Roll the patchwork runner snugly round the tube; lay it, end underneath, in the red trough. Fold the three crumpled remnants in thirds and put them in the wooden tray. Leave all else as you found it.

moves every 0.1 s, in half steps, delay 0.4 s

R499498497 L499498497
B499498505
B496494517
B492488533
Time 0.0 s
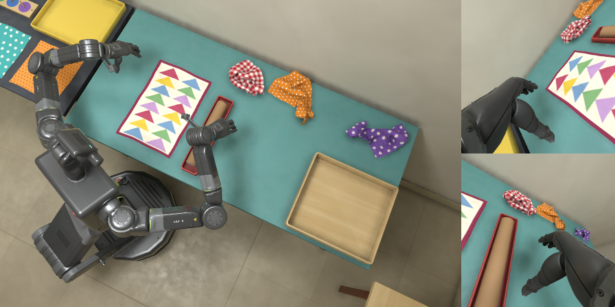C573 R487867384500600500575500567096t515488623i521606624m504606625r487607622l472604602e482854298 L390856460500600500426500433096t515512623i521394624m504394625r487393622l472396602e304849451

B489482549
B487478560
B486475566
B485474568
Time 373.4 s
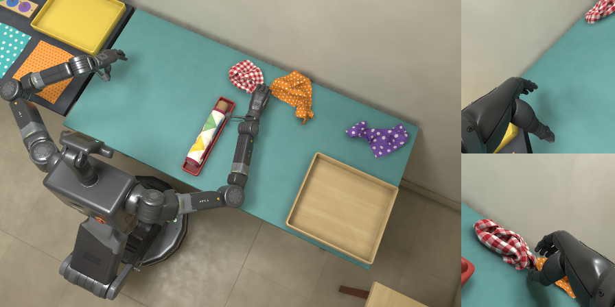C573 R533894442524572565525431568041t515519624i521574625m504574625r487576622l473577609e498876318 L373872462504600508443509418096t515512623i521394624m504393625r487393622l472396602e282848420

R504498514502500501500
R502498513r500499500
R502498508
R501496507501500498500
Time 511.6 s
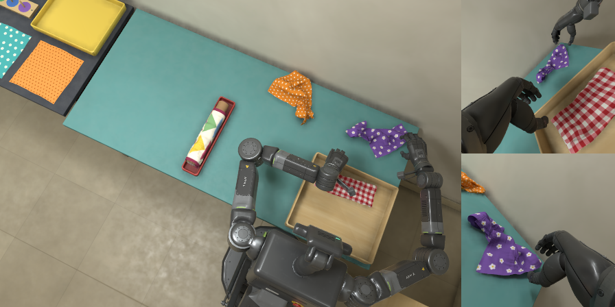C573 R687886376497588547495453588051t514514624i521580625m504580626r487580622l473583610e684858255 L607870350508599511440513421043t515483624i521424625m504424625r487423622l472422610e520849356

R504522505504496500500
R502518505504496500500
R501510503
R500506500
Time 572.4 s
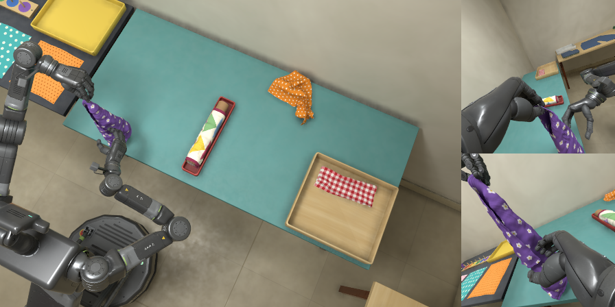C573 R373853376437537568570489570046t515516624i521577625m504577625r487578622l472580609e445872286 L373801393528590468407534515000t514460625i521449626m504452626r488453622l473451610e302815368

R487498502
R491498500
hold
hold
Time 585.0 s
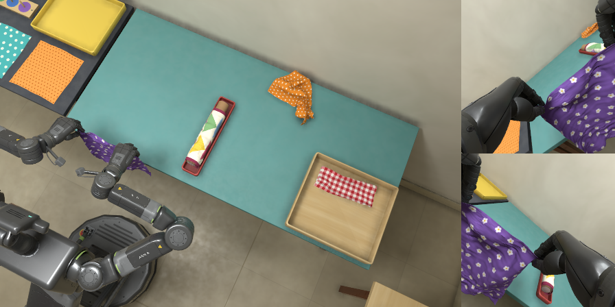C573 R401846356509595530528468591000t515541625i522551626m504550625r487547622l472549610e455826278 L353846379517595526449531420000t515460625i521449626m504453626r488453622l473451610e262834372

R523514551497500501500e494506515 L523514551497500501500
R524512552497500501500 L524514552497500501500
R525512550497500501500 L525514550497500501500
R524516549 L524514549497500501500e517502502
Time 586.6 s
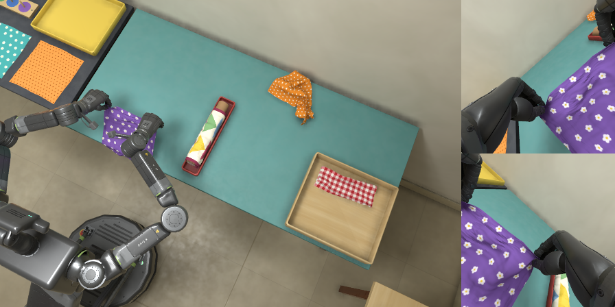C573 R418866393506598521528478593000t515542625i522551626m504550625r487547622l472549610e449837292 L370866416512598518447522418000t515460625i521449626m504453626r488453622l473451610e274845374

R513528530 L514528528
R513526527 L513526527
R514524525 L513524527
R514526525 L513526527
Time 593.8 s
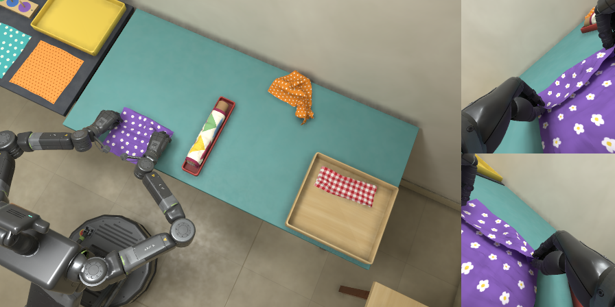C573 R422898387512591539527459587000t515541625i522551626m504550625r487547622l472549610e453859280 L373898409522592534451540423000t515460625i521449626m504453626r488453622l473451610e271867370

R498496495494500503500t501510497i499494498m501498499r500502500l500502500 L497498496496500503500t501489496i500507497m500501498r500499500l499498500
R498496492489500503500t501501499i499502500m500504500r500508500l500507500 L497498494491502504500t500498498i500499499m500494499r500492500l499492500
R498498492486500504500t500499499m500503500r500507500l500505500e501480507 L495496493489502508500t500499499r500495500l500495500
R498498492486500504500t500493499i499511500m500508500r500508500l500510500 L493496492486500509500t500505500i499494500m500490501r500492500l500493500
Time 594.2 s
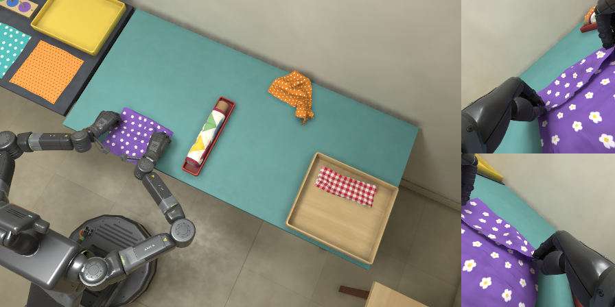C573 R421898387512591539527460587000t515541625i522551626m504550625r487547622l472549610e453860280 L373898408521592534451540423000t515460625i521449626m504453626r488453622l473451610e271867369

R498498492486500506500t501496500i500504499m500503500r500503500l500504500 L495496493486500509500t500503500i500496500m500494501r500496500
R496498491486498506500t501493500i500507499m500506500r500507500l500506500 L495498493487500507500t500508500i500492500m500492500r500492500l500495499
R496496491486498504500t500497501i500502500r500504500l500504500 L496496491489502508500t500502500i500498500m500498500r500497500l500496500
R496494491489500503500t500492500i500507500m500508500r500509500l500507500 L494494490490500506500t500507500i500494500m500494500r500493500l500492500
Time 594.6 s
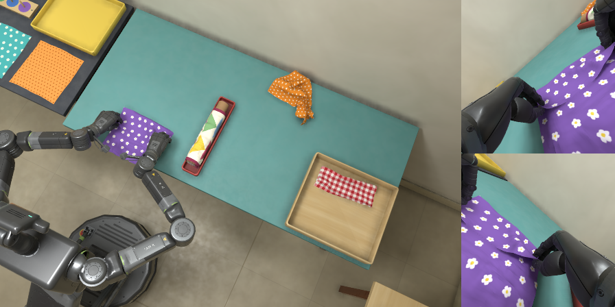C573 R421898385510594532528467590000t514540624i521553626m504553625r487554622l472555610e453857281 L372898407518594528448533421000t515460624i521447625m504448625r488447622l472446610e271865370

R496494491490500502500t500497500i500502500m500503500r500504500l500504500 L494494490493500505500t500503500i500498500m500498500r500497500l500495500
R497494489492500502500t500493500i500507500m500507500r500507500l500508500 L494496490493500505500t500507500i500493500m500493500r500492500l500492500
R497494489492500502500t500497500i500502500m500502500r500502500l500503500 L494494490493500505500t500502500i500498500m500498500r500498500l500498500
R498494490492500502500t500493500i500507500m500507500r500507500l500507500 L495494493493500505500t500506500i500493500m500494500r500494500l500494500
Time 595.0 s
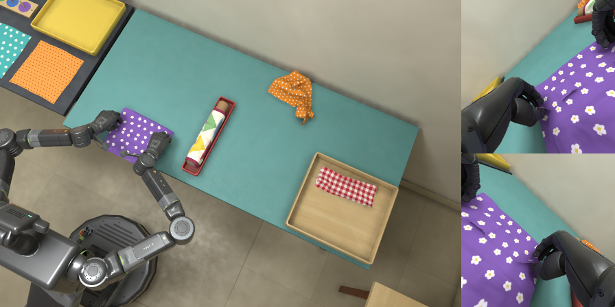C573 R420898384507597523528476593012t515533624i521561625m504560625r487560621l472562610e453854282 L371898405513597520447524419011t515466624i521440625m504440625r488440622l472439609e272863371

R498496492492500502500t500498500i500502500m500502500r500502500l500502500 L495494493495500504500t500502500i500498500m500498500r500498500l500498500
R498496495t500493500i500507500m500507500r500507500l500507500 L496496495496500503500t500507500i500493500m500493500r500493500l500493500
R497496496497500501500t500493500i500506500m500506500r500506500l500506500 L497496496497500501500t500508500i500493500m500492500r500493500l500492500
Lr500494500
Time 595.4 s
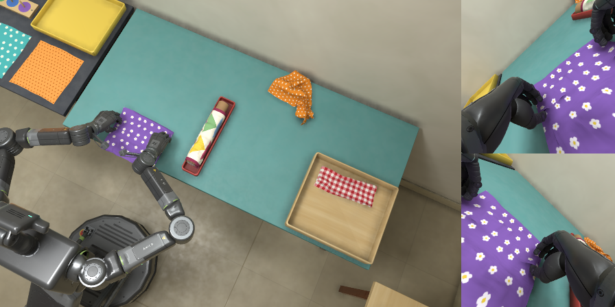C573 R420898382505598517529483594024t515527624i521566625m504566625r487567622l472569610e453853283 L370898404510598515446518418022t515472624i521435625m504435625r488434622l472432609e272862371

Lm500497500
Rt500499500 L499498497
hold
R499498497
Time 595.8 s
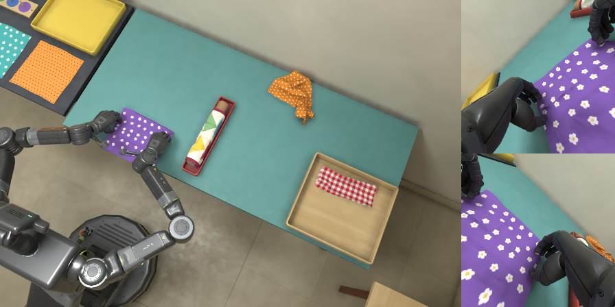C573 R420897381504599514529486595039t515520624i521574625m504574625r487575622l472577610e453852283 L369897403508599512446515417038t515479624i521427625m504426625r487426622l472424609e273861371

R497496494 L497496494
R492494485503500499500 L494494486503500499500e493494501
R486490475508500498500 L491490475506500497500
R479488464511500497500 L488486464510500494500
R475486457514500496500e511502474 L483488455511500492500
R473488454514500494500e512504473 L480488453511500492500
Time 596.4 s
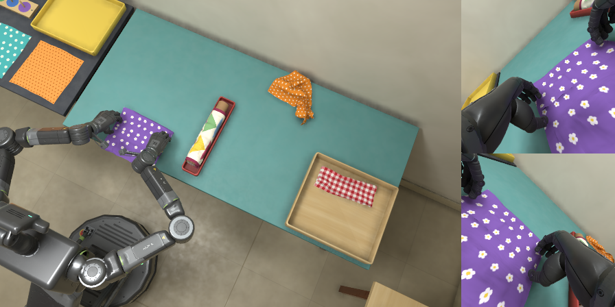C573 R419897380504599513529486595042t515518624i521575625m504575625r487576622l472578610e453852283 L369897402508599512446515417042t515482624i521425625m504425625r487424622l472422609e273861371

R474492452517500493500e512510470 L480492453514500491500
R475496450519500494500e511518467 L478496452516500491500
R478498447521500495500e510520464 L476498451517500489500
R476500447522500493500 L475500450518500487500
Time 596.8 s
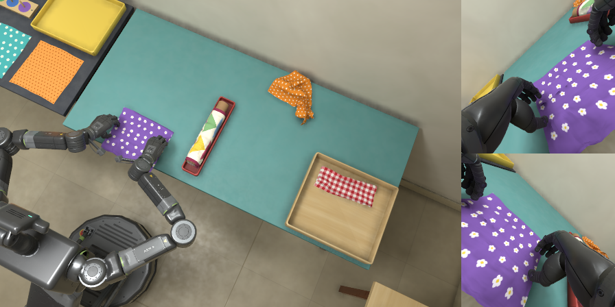C573 R416895374506598520529479594042t515518624i521575625m504575625r487576622l472578610e455852279 L367895396512598518447521418042t515482624i521425625m504425625r487424622l472422609e269861371

R477504449522500493500 L477504454518500487500
R480510457520500493500 L481508460518500487500
R484516466520500493500 L483516468518500487500e483526484
R489524474520500493500 L486524475518500487500e484526483
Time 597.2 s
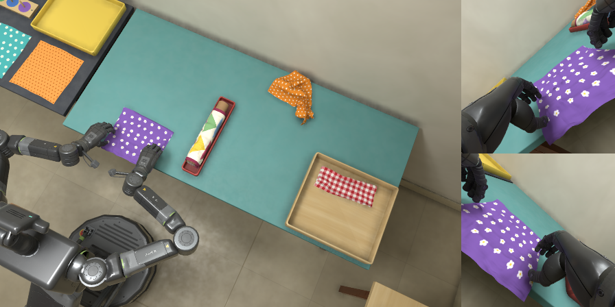C573 R412894365510594532527466590042t515518624i521575625m504575625r487576622l472578610e458855272 L364894388518594528448533421042t515482624i521425625m504425625r487424622l472422609e264864369

R493526480519500494500 L490526481517500489500
R492524485518500496500 L491526486516500491500
R493522487515500497500 L493522487513500493500
R494516490511500497500 L496516491510500494500
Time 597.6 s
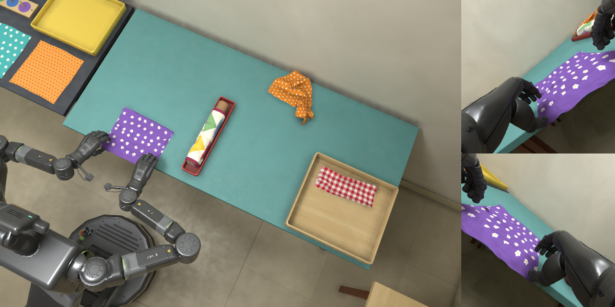C573 R408896357514588546526452584042t515518624i521575625m504575625r487576622l472578610e458861266 L360896380526588540452548426042t515482624i521425625m504425625r487424622l472422609e259870366

R497510494506500497500 L498508495
L499504497
L498500499501500498500
hold
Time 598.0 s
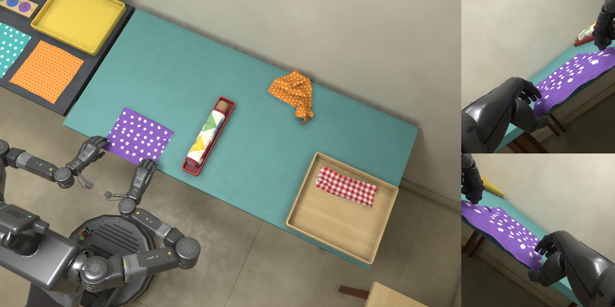C573 R407901354517581556524441577042t515518624i521575625m504575625r487576622l472578610e457868262 L358901377532581549456559432042t515482624i521425625m504425625r487424622l472422609e257875363

hold
hold
hold
R500498500
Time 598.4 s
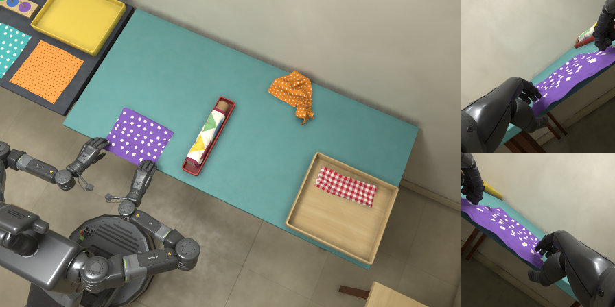C573 R407903354518579558523439576042t515518624i521575625m504575625r487576622l472578610e457869261 L358902377533579551457561434042t515482624i521425625m504425625r487424622l472422609e256877362

L499498502
R500498500
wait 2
Ri500501500m500501500r500501500l500501500 Li500499500r500499500
R499500502504500500500 L500498500503500499500
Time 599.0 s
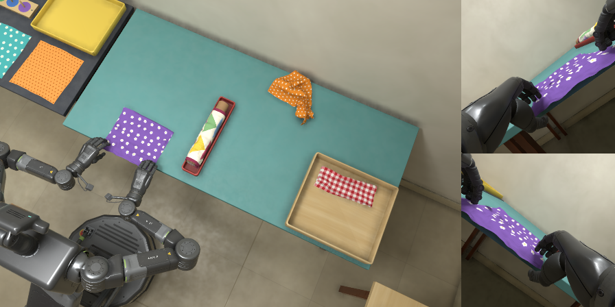C573 R407903354518579558523439576042t515518624i521575625m504575625r487576622l472578610e457869261 L358903377533579552457561434042t515482624i521425625m504425625r487424622l472422609e256877362

R500502504507500499500t500499500i500502500m500502500r500502500l500502500 L501500503504500497500t500502500i500498500m500498500r500498500l500498500
R500502504508500498500i500501500r500501500 L504504505506500497500
R502502505509500496500 L505504507507500495500m500499500
R501504507511500497500t500499500 L505504507508500493500
R502504508508500498500 L502502508507500495500
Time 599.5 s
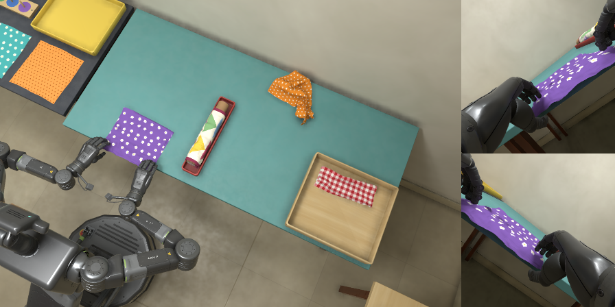C573 R407903354518578560523438575043t515518624i521576625m504576625r487577622l472578610e457869261 L358902378534578552457562435042t515482624i521424625m504424625r487424622l472422609e256877362

R502500508507500499500e498500504 L502502508507500495500
R502498508505500498500e500498504 L504500509506500497500
R504498509505500498500e500500504 L504500509505500498500
R504500509505500498500 L504498509504500497500
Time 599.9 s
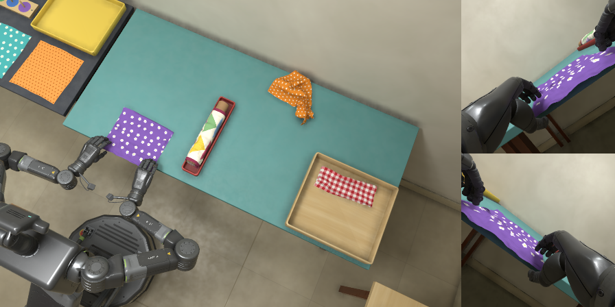C573 R407904356520574564522433571045t515517624i521577625m504577625r487577622l472580610e456872261 L360903379536574556459567438045t515483624i521423625m504423625r487422622l472420609e256878361

R504498509505500498500 L504496509504500497500
R503496506 L502496508504500497500
R503496504503500499500 L502498505
R501498503 L501498503
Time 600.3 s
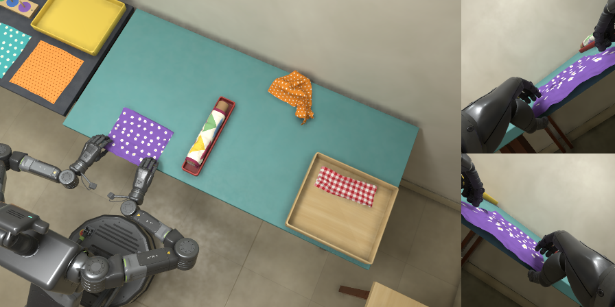C573 R408904358520571567521430568045t515517624i521577625m504577625r487577622l472580610e455872262 L361904381538572559461570440045t515483624i521423625m504423625r487422622l472420609e256879360

hold
R498498499
hold
hold
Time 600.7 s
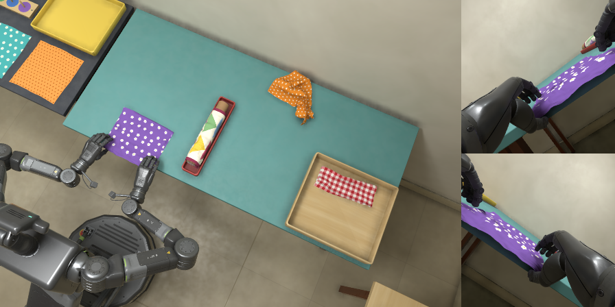C573 R409904360521570569521428566045t515517624i521577625m504577625r487577622l472580610e455872262 L361904383539570560462571442045t515483624i521423625m504423625r487422622l472420609e256880360

R499496497t500501500r500498500l500499499 L497496496501500498500t500499500i500501500r500501500l501501500
R498494495501500498500t500502500i500498500m500498500 L497494496t500498500i500502500m500502500r500502500l501502500
R497490494t501504500m500499500r500495500l500495500 L496492495504500497500t501495500m500501500l500502500
R496490491503500499500t500502500m500498500r500498500l500497500 L496490495t500498500i500502500m500502500r500502500
R498488492503500499500t501500500m501500500r500496500l500495500 L495490493504500497500i500501500m500501500r500506500l500506500
R498488492503500499500t500504500i500497500m500499500r500497500 L495488493t500496500i500503500m500502500r500506500l500506500
R498488492503500499500t500501500i500498500m500498500r500498500 L495490493t500499500i500502500m500502500r500502500l500501500e501494503
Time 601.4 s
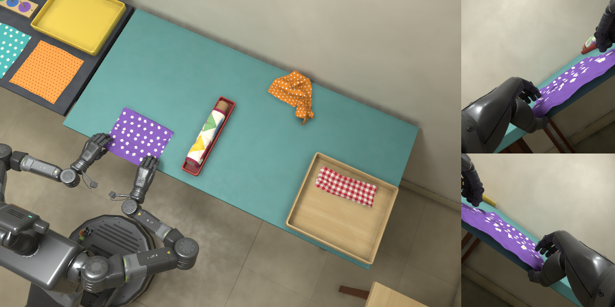C573 R409903360521569569520428566044t515517624i521576625m504577625r487576622l472579609e455872262 L361903383539570560462572442044t515483624i521424625m504423625r487423622l473421609e256880360

R498490492503500499500t500504500i500495500m500495500r500495500l500496500 L496490495501500498500t500496500i500505500m500505500r500504500l500504500
R498492495t500504500i500495500r500496500 L497492496t500496500i500505500m500505500
R497494496i500495500m500495500 L497492496503500499500t500496500i500505500m500505500
R499496497501500498500t500504500i500496500m500495500 Lt500499500i500501500m500501500r500503500l500503500
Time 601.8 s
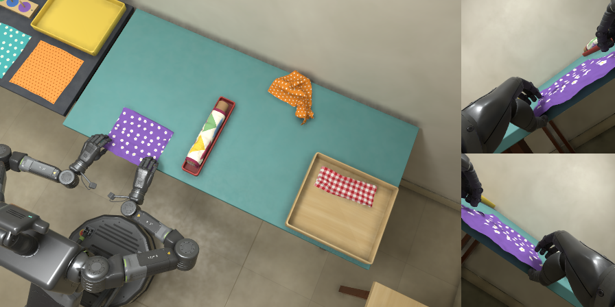C573 R408901358521568570520427565040t515520624i521574625m504576625r487571622l472573609e455872261 L360902382540568562463574443039t515480624i521426625m504425625r487429622l472427609e256880360

Rt500501500i500499500m499500500r500498500l500497500 Lt500495499i500503500m500502500r500504500l500505500
Rt500505499i500497500m500499500r500496500l500496500 Lt500498500i500501500m500502500r500500499l501500500
R498498499t500501500i500499500r500499500l500498500 Lt500498500i500502500m500501500r500503500l500503500
Rt500504499i500498499m500498499r500497500l500497500 Lt500494499i500504499m500502499r500503500l500503500
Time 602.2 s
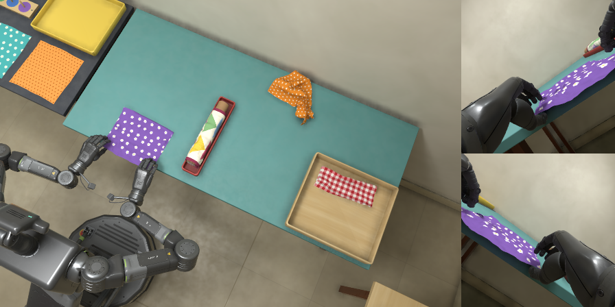C573 R408900357522567571520426564030t515524624i521568625m504570625r487567622l472570609e456872261 L360900381541567562464574444028t515475624i521432625m504431625r487432622l472430609e255879360

Rt500499500i500501500m500498500r500503500l500503500 Lt500501500i500499500m500501500r500498500l500498500
Lt500502500i500499500
Rr500503500
hold
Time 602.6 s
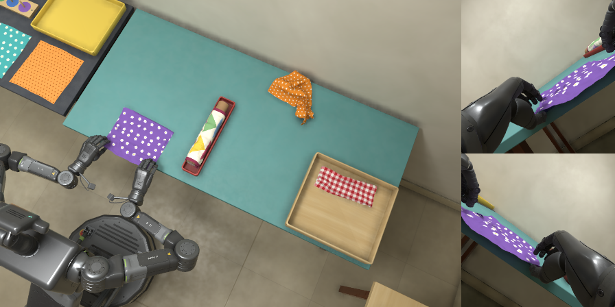C573 R408900357522567571519426564024t515528624i521565625m504568625r487564622l472566609e456872260 L360900381541567563464575444024t515472624i521434625m504433625r487435621l473433609e255879360

Rt500501500i500498500m500498500r500498500l500498500 Lt500498500i500502500m500502500r500502500l500502500
R498498499499500502500i500499500m500499500r500494500l500494500 L499498497498500499500i500501500m500501500r500506500l500506500
R499500497t500506499i500497499 L499500497497500501500t501493498i500503499m500502499
R499500497497500501500t500503500i500497500m500497500r500497500l500497500 Lt500497500i500503500m500503500r500502500l500502500
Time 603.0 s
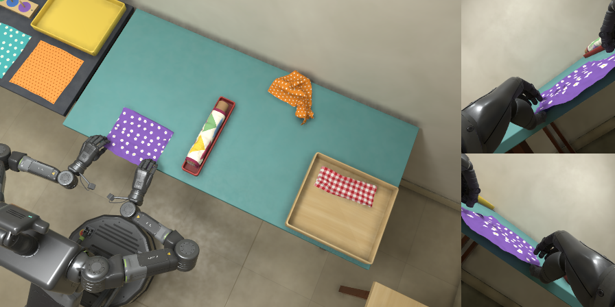C573 R408900357522567571519426564024t515527624i521566625m504566625r487567622l472569609e456872261 L360900381541567563464575444024t515473624i521434625m504434625r487433621l473431609e255879360

R499500497497500501500i500496500m500495500r500498500l500497500 L498500499496500503500t500499500i500501500m500501500r500502500l500502500
R498500499497500501500t500501501r500498500 Lt500497500i500502500m500501500
R499500497496500503500t500502501i500496500m500495500r500496500l500496500 L498500499497500501500t499499501i500503500m500504500r500504500l500504500
Rt500503500i500496500m500496500 L499500497496500503500t499498501
R499498497495500502500t500504500i500496500m500495500r500495500l500496500 L497500496t500498501i500503501m500504501r500504500l500505500
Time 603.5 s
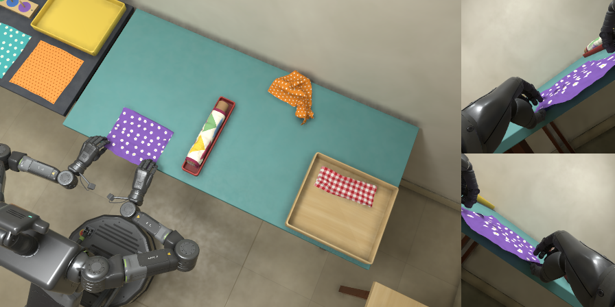C573 R408900357521568570520426565018t515531623i521563625m504564625r487561622l472564609e456872260 L360900381540568562463574443016t516468623i521437625m504436625r487438621l472437609e255879360

Rt499505500i500496500m500495500r500495500l501495500 L497498496496500503500t500496500i500504500m500505500r500504500l500506500
R499498497495500502500i500496500m500495500r500495500l501495500 L496500498496500503500t500495500i500505500m500505500r500504500l500506500
Rt500504500i500495500m500495500r500494500l500495500 Lt500495500i500506500m500506500r500505500l500506500
Rt500505500i500495500m500495500r500494500l500495500 Lt500495500i500505500m500505500r500505500l501506500
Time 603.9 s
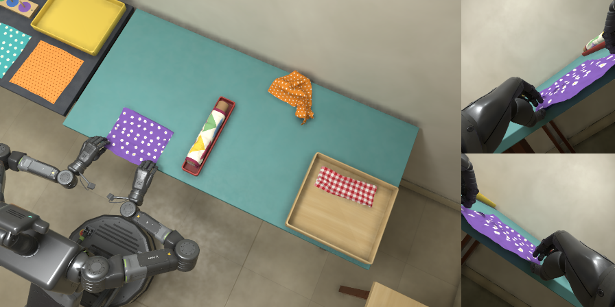C573 R408901357521570569521428566011t516533624i521559625m504558625r487558622l472560609e456872260 L360901381539570560462572442012t515467624i521440625m504440625r487442621l472440609e255879360

Rt500505500i500495500m500495500l500495500 Lt500495500i500506500m500506500r500505500
Rt500506500i500494499 Lt500494500i500506499m500506500r500505500
Ri500495498m500498499 Lt500493499i500507498m500505499
Rt500509497i499494498m500497498 Lt500494498i499504499m500503498
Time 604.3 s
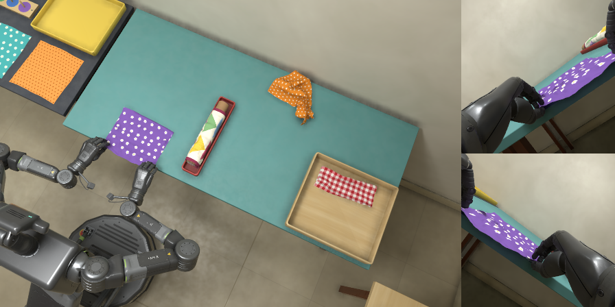C573 R408901357520572566521431569000t515538624i521554625m504552625r487552622l473554609e456871261 L359901381538572558461570440001t515462625i521445626m504446626r487447621l472447610e255878361

Rt501515495i499493498m501495498 Lt501489496i499507497m500504497
Rt502518494i499492497m501494498 Lt501484495i499509497m501506497
Lt502483495
hold
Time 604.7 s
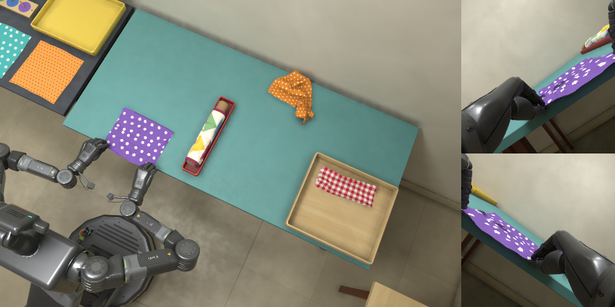C573 R408901357520572566521431569000t515538626i522551626m504549626r487547622l472549609e456871261 L359901381538572558461570440000t515461626i522448626m504450627r487453622l473451610e255878361

Lt501484494
hold
hold
hold
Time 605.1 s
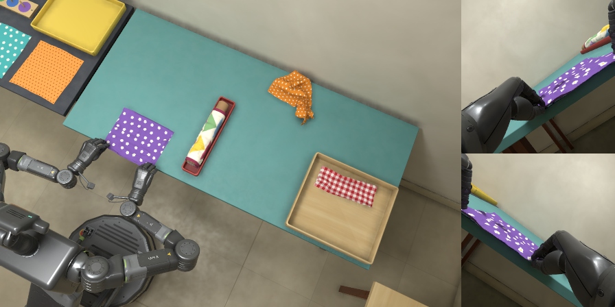C573 R408901357520572566521431569000t515539626i522551626m504548626r487547622l473549609e456871261 L359901381538572558461570440000t515460626i522448626m504451626r487453621l473452609e255878361

R496496495496500500500 L498494495496498503500i498509497
R495492493490500502500e506484506 L496490491490498506500
R493486487484500505500e508476506 L494486486485500510500
R493482483481500506500e508472506 L493482483483500511500
R492480482478500507500 L493480480480500512500
R492480482477500506500 L491480479479500514500
R490482481476500507500 L491480479479500514500
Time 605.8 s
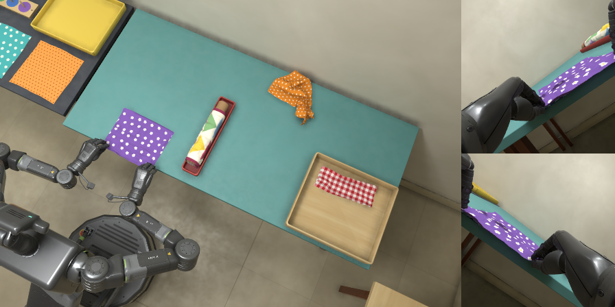C573 R407901356520574564522433571000t515539626i522551626m504548626r487547622l473549609e456870261 L359901380536574557460567438000t515460625i521449626m505451626r487453621l473452609e256878361

R488480480476500507500 L490480476479500514500e512474516
R489480478476500507500 L489480474479500514500e514472517
R486478475478500507500 L487478473481500515500
R487480473478500507500 L486478475479500514500
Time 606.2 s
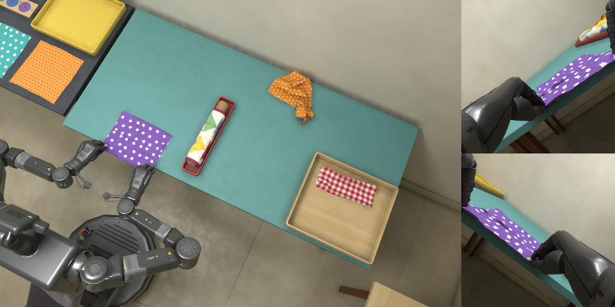C573 R406898352516583553524444580000t515539626i522551626m504548626r487547622l473549609e458865263 L358898376530583546455555430000t515460625i521449626m505451626r487453621l473452609e257874363

R487480473476500507500 L488480476479500514500
R487480477478500507500 L490482476482500513500
R489482478481500506500 L492482477485500510500
R488486480484500505500 L491484479486500509500
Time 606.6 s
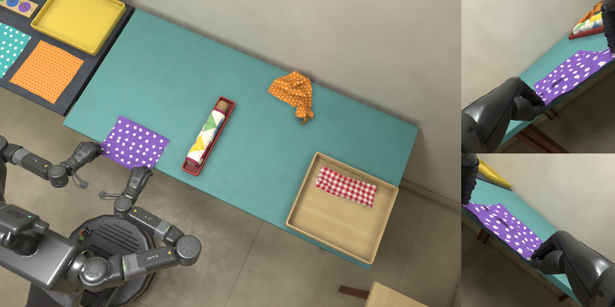C573 R404895348512591539527459587000t515539626i522552626m504548626r487547622l473549609e459860265 L355895371522591534451540423000t515460625i521449626m505451626r487453621l473452609e259869366

R490486481486500504500 L490486481486500509500
R490488481486500504500e502480510 L491488484489500508500
R492488485489500503500 L492490485490500506500
R493490487492500502500 L493490487493500505500
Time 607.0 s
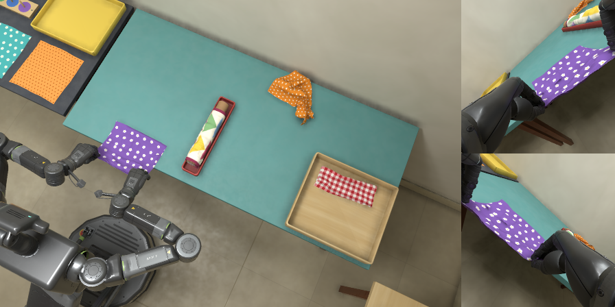C573 R401892343508596525528474592000t515539626i522552626m504548626r487547622l473549609e459855267 L353891366514597522448526419000t515460625i521449626m505451627r487453621l473452609e262866368

R496492491495500502500 L496492491494500503500
hold
hold
hold
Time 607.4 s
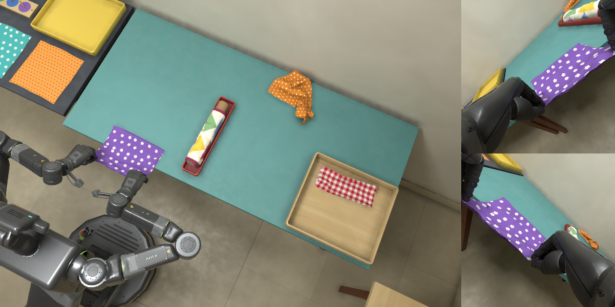C573 R400890339505599516529483594000t515539626i522552626m504548626r487547622l473549609e459852269 L351890363509599514447517417000t514460625i521449626m505451627r487453621l473452609e264864369

hold
R500492500497500501500 L500492500
R500486500495500502500 L500486500499502502500
R503478504495500502500 L503478504495502504500e506478506
R504474505493500501500 L505474507494502506500
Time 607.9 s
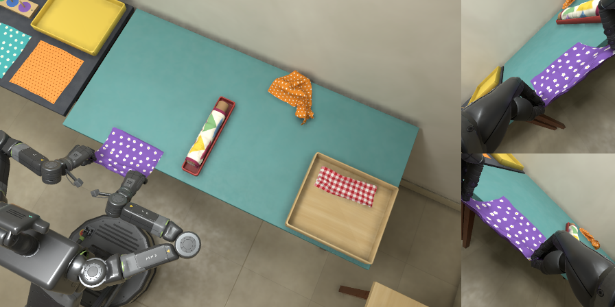C573 R399889338504599514529486595000t515539626i522552626m504548627r487547622l473549609e459851269 L351889361507599511447513416000t514460625i521449626m504451627r487453621l473452609e265863370

R506470510492500502500 L507470513494500503500
R508470515492500502500 L509472516494500503500
R510472524492500502500 L512472524494500503500
R513474530492500502500 L514474528494500503500
